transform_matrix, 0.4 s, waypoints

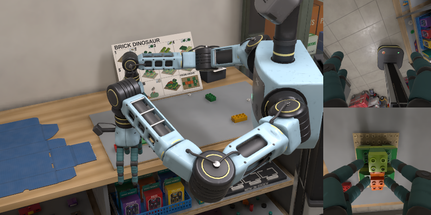R 556 -396 115, -3 -2 -100, -93 -35 4, 45, tips 19 -30 130, 19 31 131, -19 20 129, -19 -20 129. L 489 229 297, 0 0 -100, 0 -100 0, 112, tips 19 66 131, 19 -66 131, -19 -66 131, -19 66 131. Base. Camera 322 1175 1012, 7 -87 -49, -100 -6 -4
right matrix: 0.355 -0.934 -0.030 0.556 -0.935 -0.355 -0.021 -0.396 0.008 0.036 -0.999 0.115; gripper: 0.045; thumb: 0.019 -0.030 0.130; index: 0.019 0.031 0.131; middle: -0.019 0.020 0.129; ring: -0.019 -0.020 0.129
left matrix: 1.000 0.000 -0.002 0.489 0.000 -1.000 0.001 0.229 -0.002 -0.001 -1.000 0.297; gripper: 0.112; thumb: 0.019 0.066 0.131; index: 0.019 -0.066 0.131; middle: -0.019 -0.066 0.131; ring: -0.019 0.066 0.131
base: 0.000 0.000 0.000

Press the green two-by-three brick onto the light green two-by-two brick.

right matrix: 0.360 -0.933 -0.027 0.546 -0.933 -0.360 -0.017 -0.405 0.006 0.032 -0.999 0.151; gripper: 0.044; thumb: 0.018 -0.030 0.131; index: 0.019 0.030 0.131; middle: -0.019 0.030 0.131; ring: -0.019 -0.029 0.131
left matrix: 1.000 0.000 -0.002 0.489 0.000 -1.000 0.001 0.228 -0.002 -0.001 -1.000 0.297
